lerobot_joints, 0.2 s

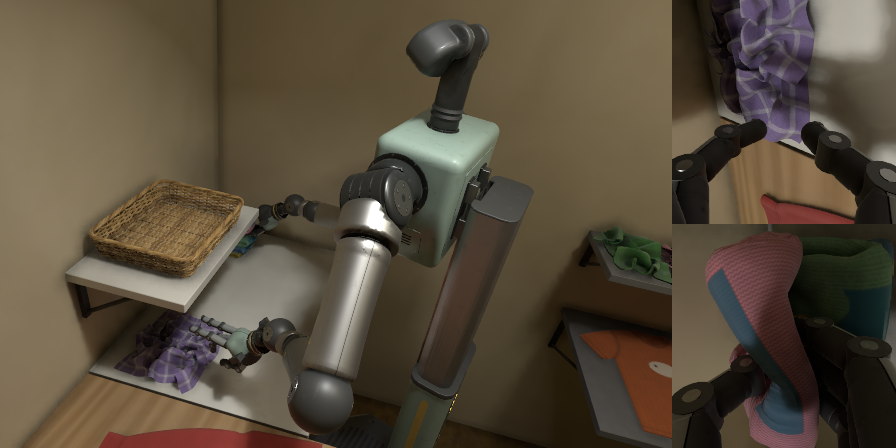R joints 14 -10 12 71 -11 -35 160, 716 -167 904, 77 18 -61, -58 -19 -79, 5, tips 0 -12 144, 23 5 145, 0 11 146, -23 4 145. L joints -29 55 -37 119 34 -38 44, 374 327 897, 70 9 -71, -70 -8 -71, 24, tips 0 22 145, 23 -99 132, 0 -20 146, -23 -102 129. Torso joints 925. Base. Camera -191 911 1833, 38 -76 -53, -85 -52 13
{"right_j1.pos": 14.0, "right_j2.pos": -9.9, "right_j3.pos": 11.8, "right_j4.pos": 71.4, "right_j5.pos": -11.4, "right_j6.pos": -34.9, "right_j7.pos": 159.8, "right_grip.pos": 4, "right_thumb_x.pos": 0.0, "right_thumb_y.pos": -11.7, "right_thumb_z.pos": 143.9, "right_index_x.pos": 23.0, "right_index_y.pos": 5.1, "right_index_z.pos": 145.0, "right_middle_x.pos": 0.0, "right_middle_y.pos": 10.7, "right_middle_z.pos": 146.4, "right_ring_x.pos": -23.0, "right_ring_y.pos": 4.1, "right_ring_z.pos": 144.7, "left_j1.pos": -28.9, "left_j2.pos": 55.1, "left_j3.pos": -37.4, "left_j4.pos": 118.8, "left_j5.pos": 34.2, "left_j6.pos": -38.3, "left_j7.pos": 44.1, "left_grip.pos": 19, "left_thumb_x.pos": 0.0, "left_thumb_y.pos": 21.7, "left_thumb_z.pos": 144.9, "left_index_x.pos": 23.0, "left_index_y.pos": -99.4, "left_index_z.pos": 132.1, "left_middle_x.pos": 0.0, "left_middle_y.pos": -20.0, "left_middle_z.pos": 146.4, "left_ring_x.pos": -23.0, "left_ring_y.pos": -102.5, "left_ring_z.pos": 128.9, "t1.pos": 925.2, "forward.pos": 0.0, "left.pos": 0.0, "turn_left.pos": 0.0}

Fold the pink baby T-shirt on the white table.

{"right_j1.pos": 14.7, "right_j2.pos": -9.1, "right_j3.pos": 10.2, "right_j4.pos": 72.6, "right_j5.pos": -11.0, "right_j6.pos": -36.6, "right_j7.pos": 161.7, "right_grip.pos": 0, "right_thumb_x.pos": 0.0, "right_thumb_y.pos": -1.7, "right_thumb_z.pos": 139.9, "right_index_x.pos": 23.0, "right_index_y.pos": 1.3, "right_index_z.pos": 143.3, "right_middle_x.pos": 0.0, "right_middle_y.pos": 3.7, "right_middle_z.pos": 144.4, "right_ring_x.pos": -23.0, "right_ring_y.pos": 1.8, "right_ring_z.pos": 143.7, "left_j1.pos": -28.9, "left_j2.pos": 55.1, "left_j3.pos": -37.4, "left_j4.pos": 118.8, "left_j5.pos": 34.2, "left_j6.pos": -38.3, "left_j7.pos": 44.0, "left_grip.pos": 19, "left_thumb_x.pos": 0.0, "left_thumb_y.pos": 21.4, "left_thumb_z.pos": 144.9, "left_index_x.pos": 23.0, "left_index_y.pos": -103.3, "left_index_z.pos": 128.2, "left_middle_x.pos": 0.0, "left_middle_y.pos": -19.9, "left_middle_z.pos": 146.4, "left_ring_x.pos": -23.0, "left_ring_y.pos": -102.5, "left_ring_z.pos": 128.8, "t1.pos": 925.1, "forward.pos": 0.0, "left.pos": 0.0, "turn_left.pos": 0.0}
